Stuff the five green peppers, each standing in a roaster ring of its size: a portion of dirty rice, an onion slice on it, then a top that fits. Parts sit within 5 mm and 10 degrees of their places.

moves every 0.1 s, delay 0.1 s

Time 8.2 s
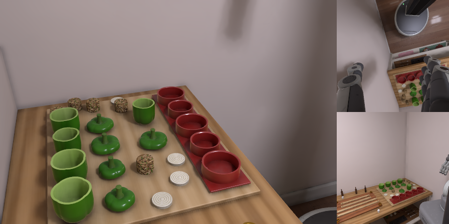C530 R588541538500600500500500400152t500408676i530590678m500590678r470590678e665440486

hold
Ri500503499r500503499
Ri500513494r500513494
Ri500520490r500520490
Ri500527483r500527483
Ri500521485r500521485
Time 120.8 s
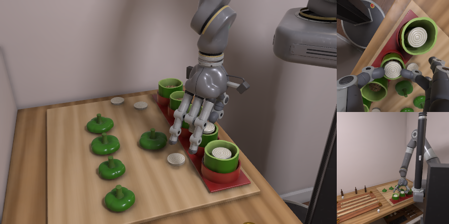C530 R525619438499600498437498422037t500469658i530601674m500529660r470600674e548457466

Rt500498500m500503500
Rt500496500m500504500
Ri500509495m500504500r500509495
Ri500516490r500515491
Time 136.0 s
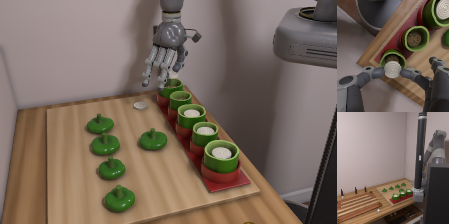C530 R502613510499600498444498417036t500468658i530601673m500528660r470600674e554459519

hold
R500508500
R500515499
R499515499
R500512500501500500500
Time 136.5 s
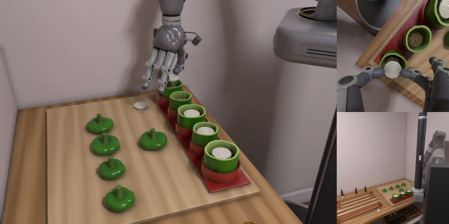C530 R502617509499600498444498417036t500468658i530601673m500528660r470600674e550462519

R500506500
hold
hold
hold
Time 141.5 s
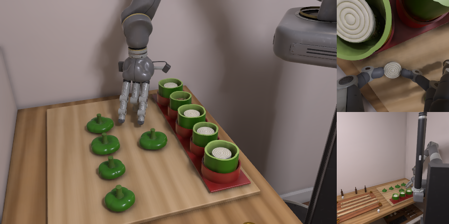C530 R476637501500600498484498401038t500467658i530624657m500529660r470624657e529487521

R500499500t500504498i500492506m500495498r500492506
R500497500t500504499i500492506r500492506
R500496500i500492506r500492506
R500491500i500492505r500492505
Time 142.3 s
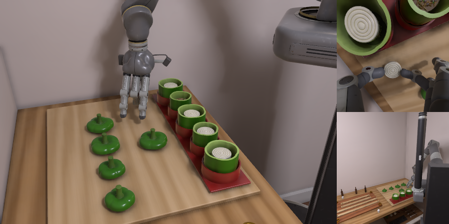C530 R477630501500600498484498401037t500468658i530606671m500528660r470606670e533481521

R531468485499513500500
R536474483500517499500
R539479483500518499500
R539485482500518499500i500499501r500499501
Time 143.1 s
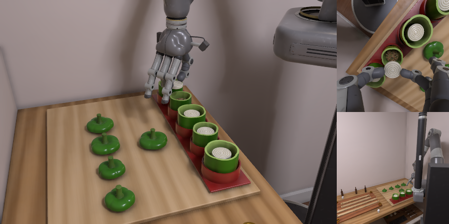C530 R507612487498600498442498418037t500468658i530601674m500528660r470601674e552456506

R504503498
hold
hold
hold
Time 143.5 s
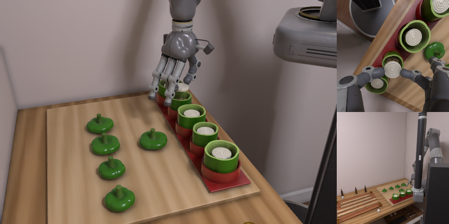C530 R510613486499600499437498423037t500468658i530600674m500528660r470600674e552455503

hold
hold
hold
R500507500
R500515499
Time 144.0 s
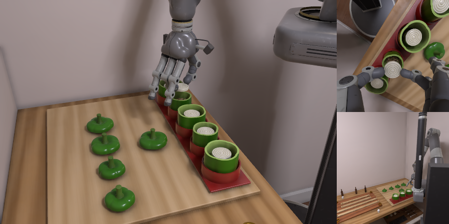C530 R510613486499600498437498423037t500468658i530600674m500528660r470600674e551455504

R500516500500500501500
R500512500
R501506500
hold
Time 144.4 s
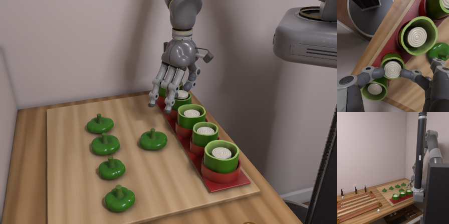C530 R510619486498600498437498423037t500468658i530600674m500528660r470600674e546459502

hold
hold
Rt500502499m500498499
Rt500499500m500499500
Rt500498500m500502500
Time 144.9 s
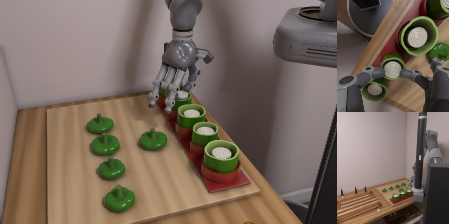C530 R510619486498600498437498423037t500468658i530600674m500528660r470600674e546459502

Rt500497500m500503500
Rt500496500i500503498m500505500r500503498
Ri500513492r500513492
Rt500498500i500516490r500516490
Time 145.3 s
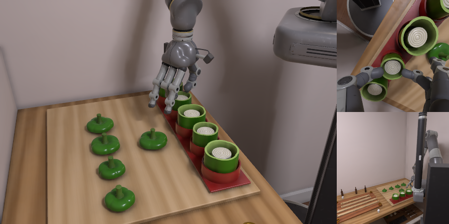C530 R510619486498600498437498423044t500465658i530604672m500532660r470605671e546459502

Ri500516489r500515489
Ri500512491r500512491
Ri500508493r500508493
Ri500505496r500505496
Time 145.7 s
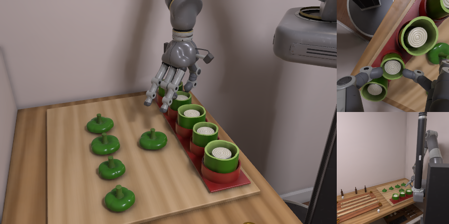C530 R510619486498600498437498423046t500464658i530622659m500533660r470622659e546459502

hold
Rr500502499
R497497498
R491493494
R483492486
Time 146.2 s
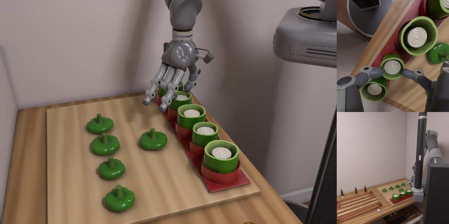C530 R509619485498600498437498423046t500464658i530624657m500533660r470625657e546459502

R472496477
R465500472
R463502470
R463503470
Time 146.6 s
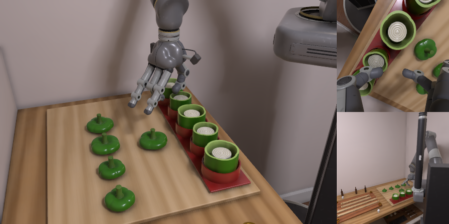C530 R498617476498600499437498423046t500464658i530624657m500533660r470625657e542462499

R463504471499500501500
R463505471
R463506471
R463506470
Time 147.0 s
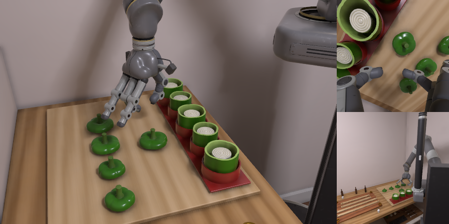C530 R481619463499600498437497423046t500464658i530624657m500533660r470625657e533470493

R463505470499500501500
R464505471
R465505473
R471503477e487522490
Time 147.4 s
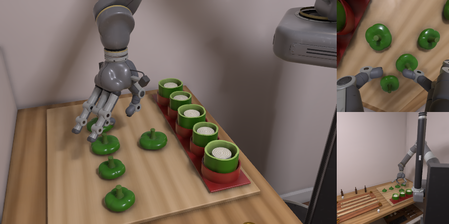C530 R465621450499600497437497423046t500464658i530624657m500533660r470625657e525481486

R481501484
R490500492499500502500
R496500498
hold
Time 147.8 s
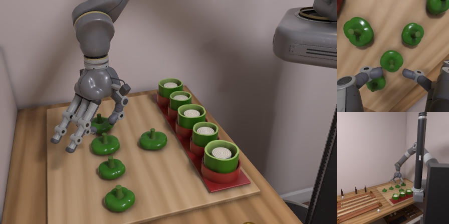C530 R455622442498600497437496423046t500464658i530624657m500533660r470625657e520488482

hold
hold
hold
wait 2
R501505500t500507500m500492500
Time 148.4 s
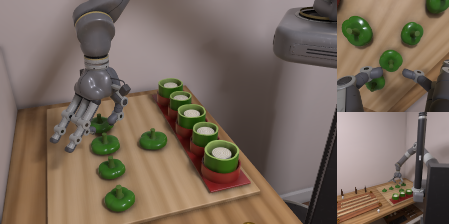C530 R455622442497600497437495423046t500464658i530624657m500533660r470625657e521487483

R501511500t500510500m500488500
R500516500t500511500m500488500
R500517500t500511500m500488500
R500513500t500509500m500490500
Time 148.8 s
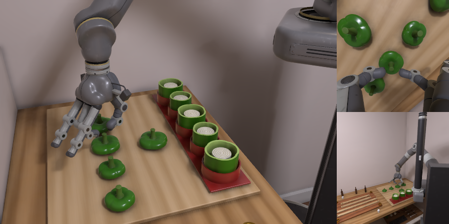C530 R455627442497600497437495423028t500472658i530624657m500523660r470625657e519490482

R500508500t500508500m500495500
Rt500500499m500499500
Ri500499501m500496498r500499501
R500500500t500499498i500496504m500493497r500495504
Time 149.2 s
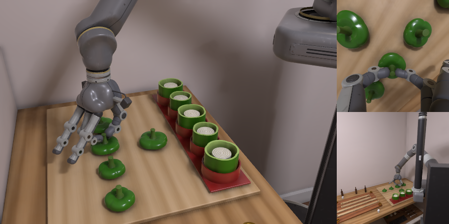C530 R455631442497600497437495423012t500480658i530624657m500515660r470625657e518493482

Rt500503498i500491507m500490496r500492507
R500500500i500491507m500493497r500493506
Rt500505498i500492506m500493498r500492506
Ri500492505r500491506
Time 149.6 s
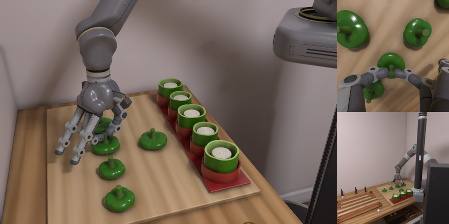C530 R455631442497600497437495423009t500479657i530616664m500511659r470618663e518493482

R500498500t500505498i500492505r500493505
R501495500i500492505m500493497r500492505
R507490498i500492505r500492505
R514485495i500492505
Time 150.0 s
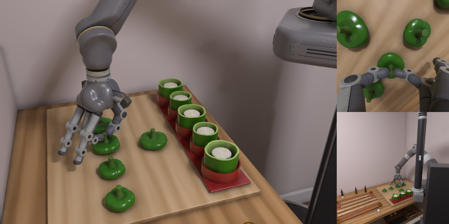C530 R456630442497600497437495423008t500479658i530607670m500511660r470609669e518492482

R526481490i500492504r500495503
R537480486
R543481484
R544482483i500497501r500498501
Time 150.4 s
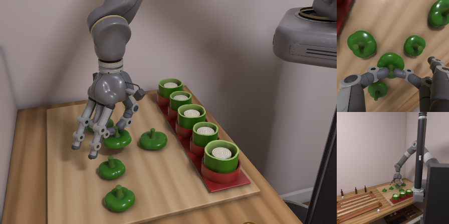C530 R466623438496600496437495423008t500479658i530598675m500511660r470601674e524482480

R544484483
R544485483
R545486484
R545486483
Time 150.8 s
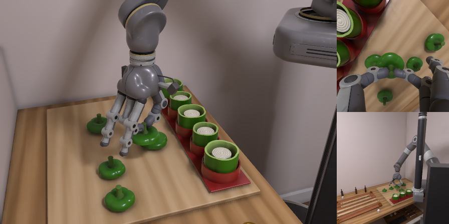C530 R489614429496600496437495423008t500479658i530595676m500511660r470600675e537466473

R546487483
R546488483
R545489483
R545490483
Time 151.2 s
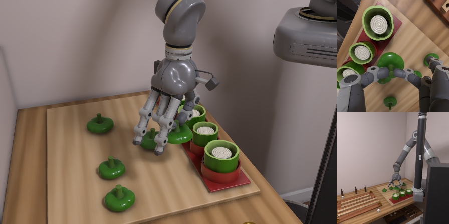C530 R507609423496600496437495423008t500479658i530595676m500511660r470600675e545459469

R545492484
R541493485
R531496488
R519498492
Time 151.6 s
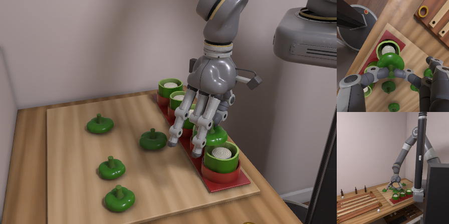C530 R526606416496600497437495423008t500479658i530595676m500511660r470600675e556453463

R508499497
R502500500
hold
hold
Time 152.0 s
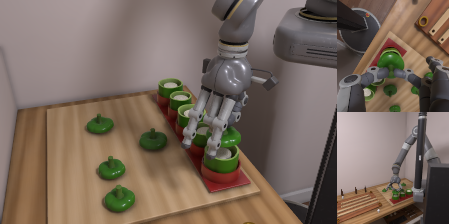C530 R532605414497600497437495423008t500479658i530595676m500511660r470600675e558452461

hold
hold
hold
R500505500
R500511500
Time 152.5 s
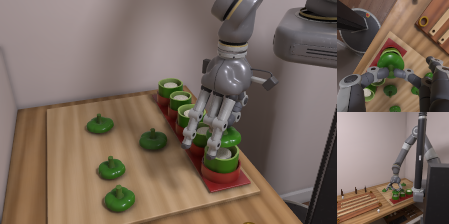C530 R532605414497600496437495423008t500479658i530595676m500511660r470600675e558452461

R500516500
R500517499500499500500
R500514500
R500509500500500500500
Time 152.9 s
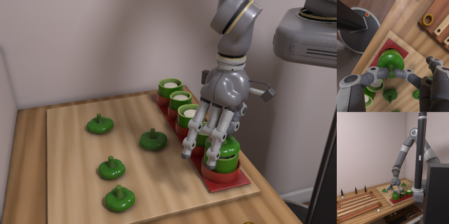C530 R531612413497600497437496422008t500479658i530595676m500511660r470600675e554455457

R500504501
hold
hold
Rt500503499m500495497r500499500
R500499500t500501499m500498499
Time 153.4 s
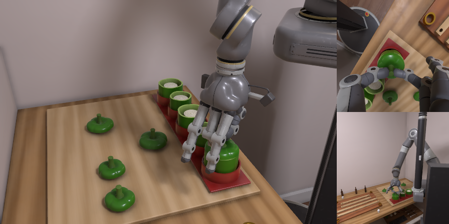C530 R531614414497600497437496423008t500479658i530595676m500511660r470600675e553457456

R500498500t500499500m500501500r500501500
R500496500t500498500m500502500r500501500
R500488500t500497500m500503500
R499479500t500495500m500504500
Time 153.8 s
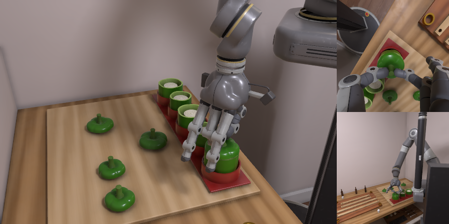C530 R531612413497600497437496423013t500477658i530595676m500513660r470600675e554455457

R493477498t500489500i500514493m500515500r500512493
R484481494t500486502i500520489m500519500r500514491
R469492487t500491500i500522486r500512492
R456502482i500515489r500513490
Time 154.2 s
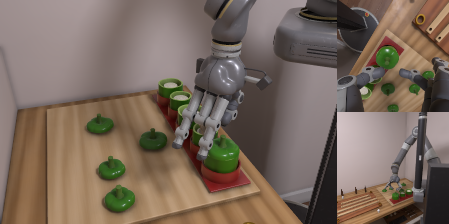C530 R526604411497600497437495422038t500467659i530610668m500528660r470611668e556453462

R451510481i500511492
R452513481r500511491
R453515481i500504497r500505496e469530492
R453517481r500504496
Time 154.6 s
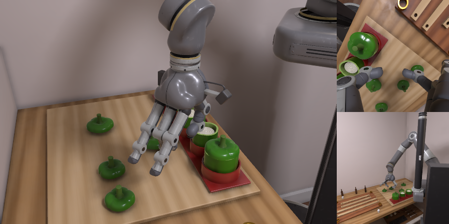C530 R505608403498600497437497423046t500464658i530623658m500533660r470621660e544463459

R453519481
R454520481
R455520482
R458519484
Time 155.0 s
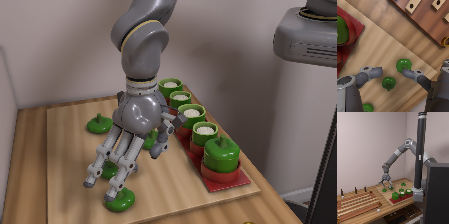C530 R482618393498600497437497423046t500464658i530625657m500533660r470624657e529483453

R468515488
R480509491
R491503495
hold
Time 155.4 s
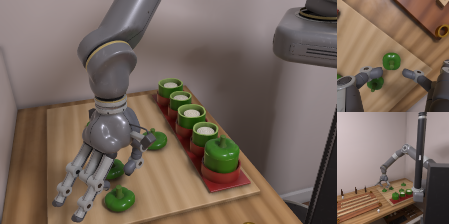C530 R472622389498600497437496423046t500464658i530625657m500533660r470624657e524492450

hold
hold
hold
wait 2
R501505500t500507500m500492500
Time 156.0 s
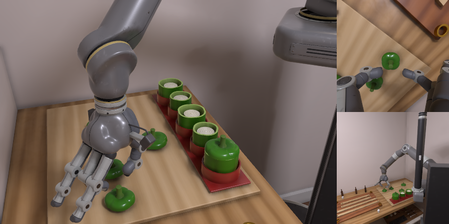C530 R472622389497600497437496423046t500464658i530625657m500533660r470624657e525492450

R501511500t500511500m500488500
R500516500t500511500m500488500
R500517501t500511500m500488500
R500514501t500509500m500493500
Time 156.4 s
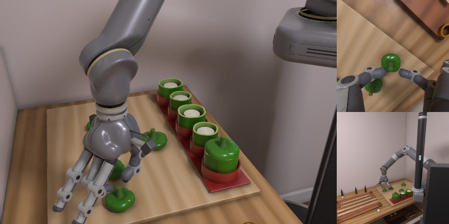C530 R472627389497600497437496423027t500473658i530625657m500523660r470624657e524495449

R500509500t500507500m500495500
Rt500500499m500499500
Ri500499501m500495498r500498502
Rt500499498i500495504m500492497r500494505
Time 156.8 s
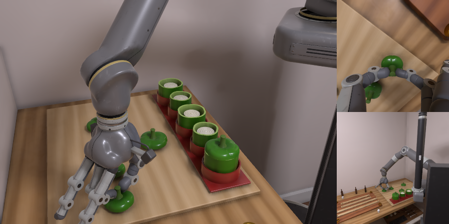C530 R472631389497600497437496423013t500480658i530625657m500516660r470624657e523498448

Rt500503498i500491507m500490496r500493506
Ri500492506m500493497r500492506
Rt500505498i500492506m500494498r500492506
Ri500492505m500494498r500492506
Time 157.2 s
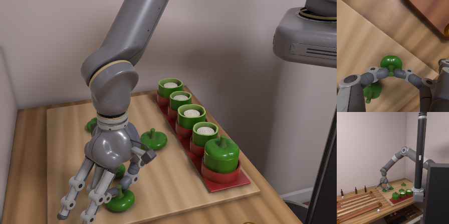C530 R472631389497600497437496423009t500479657i530617663m500511659r470617663e523498448

R500498500i500492505r500492505
R501495501t500505498i500492505m500493497r500492505
R505490505i500492505r500492505
R511484510i500492505r500492505
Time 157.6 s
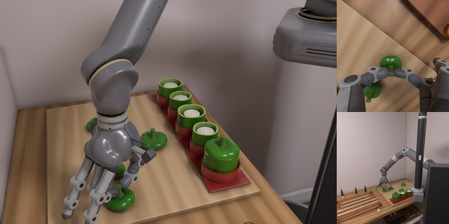C530 R472630390497600497437496423008t500480657i530606670m500511659r470606670e523495449

R521480519i500491504r500492504
R529478527
R533478531i500495502m500492496r500496502
R535480532r500497501
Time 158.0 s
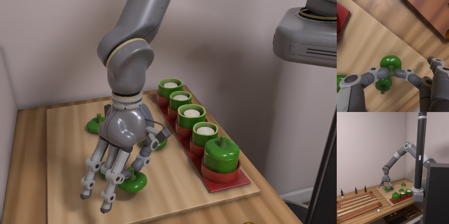C530 R482621399497600496437495423008t500480657i530596675m500511660r470598675e530479457

R536483532
R536484533
R536484533
R536485533
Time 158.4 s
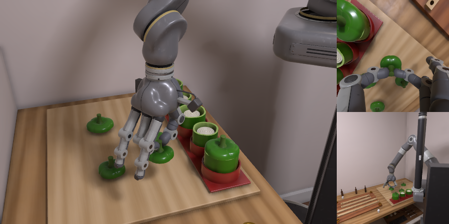C530 R496614412496600496437495423008t500480657i530595676m500511659r470595676e537468463

R536486533
R536488533
R536490533
R533491531
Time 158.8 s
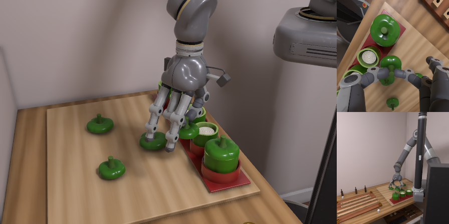C530 R514607428496600496437495423008t500480657i530595676m500511660r470595676e551453472

R525494523
R516498514
R507500506
hold
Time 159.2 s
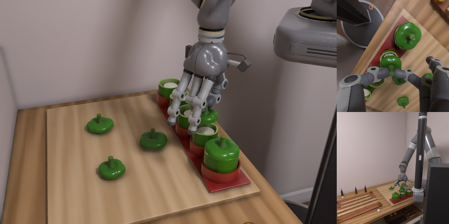C530 R524605437497600496437495423008t500480657i530595676m500511659r470595676e557449475

hold
hold
hold
hold
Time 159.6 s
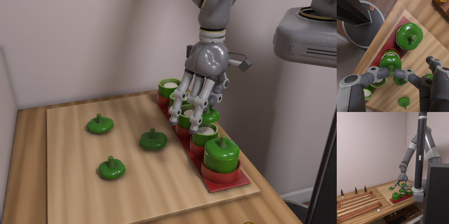C530 R524605437497600497437496423008t500480657i530595676m500511659r470595676e557449475

hold
R500505500
R500511500
R500516500
R500518501
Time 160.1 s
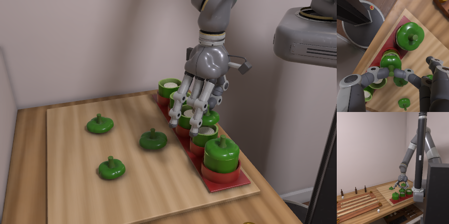C530 R524608437497600497437496422008t500480657i530595676m500511659r470595676e555451474

R501514500
R501509500
hold
hold
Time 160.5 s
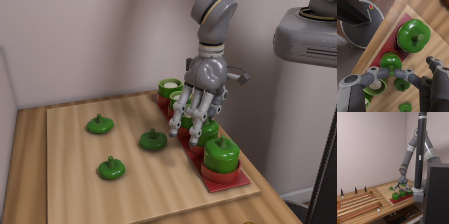C530 R524614437497600497437496423008t500480657i530595676m500511659r470595676e551454470

hold
R500500500
Rt500503499m500494497
R500499500t500501500m500498499
Rt500499500m500501500
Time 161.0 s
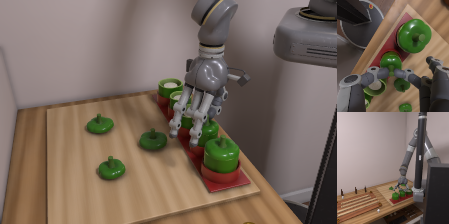C530 R524614437497600497437496423008t500480657i530595676m500511660r470595676e550454470

R500498500t500498500m500502500
R500497500t500497500m500503500
R500489500t500495500m500504500
R499481501t500489500i500514493m500514500r500514493e512491516
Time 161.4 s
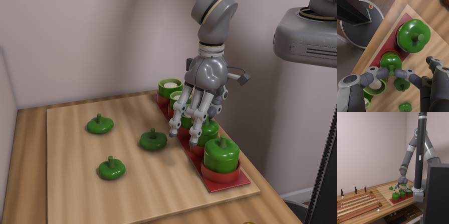C530 R524613437497600497437496423013t500478658i530595676m500514660r470595676e551454470

R495481503t500486501i500517491m500519500r500517491e509492518
R487487504t500490501i500517490r500517490
R472500507i500516489r500516489
R460511510i500513490r500513490
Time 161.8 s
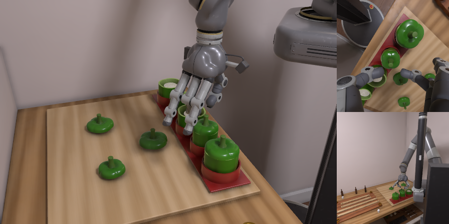C530 R520606438497600497437496422044t500465658i530612667m500532660r470613666e553452478

R455519513i500509493r500509493
R455523514t500500499i500505496
R457525512r500504496
R461524511r500503497
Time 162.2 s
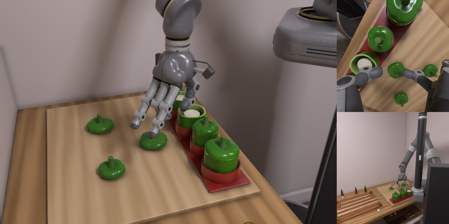C530 R502613443498600497437496422047t500464658i530624658m500534660r470622659e542460481

R471519509
R482513506i500501499r500504496
R492506502r500504496
R498501500
